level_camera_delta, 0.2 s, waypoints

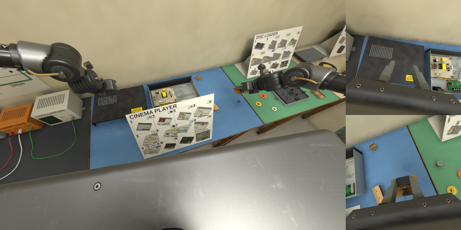R 425 548 494, -11 82 56, 98 0 19, 33. L -323 466 409, -9 82 56, 99 0 17, 46. Base. Camera 701, 0 88 48, 100 0 0

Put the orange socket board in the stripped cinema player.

R478461504500499500468 L500500500 B500500500
